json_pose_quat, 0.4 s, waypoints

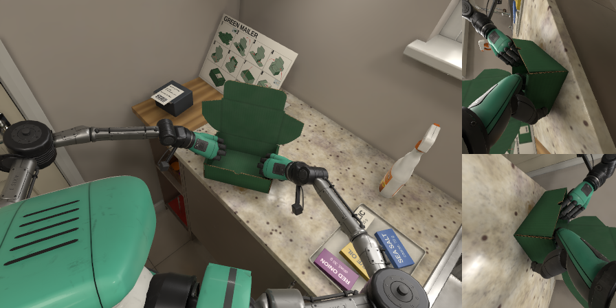R 556 -292 946, 62 -10 -78, 10 99 -4, 30, tips 14 28 124, 21 72 125, 4 72 125, -12 72 122, -27 72 110. L 593 -69 952, 64 -10 -76, 21 98 5, 24, tips 16 -28 124, 22 -67 126, 3 -65 124, -14 -63 121, -27 -63 110. Base. Camera -49 -207 1708, 65 7 -76, 17 -98 5
{"right": {"position": [0.556, -0.292, 0.946], "rotation": [0.332, 0.042, 0.942, -0.037], "gripper": 0.030, "thumb": [0.014, 0.028, 0.124], "index": [0.021, 0.072, 0.125], "middle": [0.004, 0.072, 0.125], "ring": [-0.012, 0.072, 0.122], "little": [-0.027, 0.072, 0.110]}, "left": {"position": [0.593, -0.069, 0.952], "rotation": [0.347, 0.110, 0.931, -0.013], "gripper": 0.024, "thumb": [0.016, -0.028, 0.124], "index": [0.022, -0.067, 0.126], "middle": [0.003, -0.065, 0.124], "ring": [-0.014, -0.063, 0.121], "little": [-0.027, -0.063, 0.110]}, "base": [0.000, 0.000, 0.000]}

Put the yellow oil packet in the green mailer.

{"right": {"position": [0.553, -0.291, 0.967], "rotation": [0.331, 0.037, 0.942, -0.037], "gripper": 0.042, "thumb": [0.015, 0.020, 0.124], "index": [0.021, 0.075, 0.125], "middle": [0.004, 0.075, 0.125], "ring": [-0.012, 0.075, 0.122], "little": [-0.027, 0.078, 0.110]}, "left": {"position": [0.583, -0.068, 0.990], "rotation": [0.311, 0.106, 0.944, -0.013], "gripper": 0.037, "thumb": [0.015, -0.020, 0.125], "index": [0.021, -0.073, 0.126], "middle": [0.004, -0.073, 0.126], "ring": [-0.013, -0.073, 0.121], "little": [-0.028, -0.076, 0.110]}}
